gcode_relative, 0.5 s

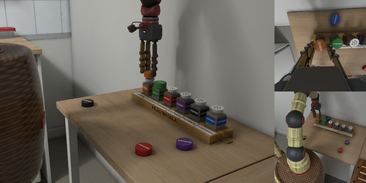R 565 386 130, 1 0 -100, 37 -93 0, 47. Base. Camera 325 -761 416, 16 94 -31, 99 -16 1

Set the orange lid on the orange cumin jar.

G91 G1 X0.9 Y0.5 Z-10.3 A0.0 B0.0 C0.0 S43.1
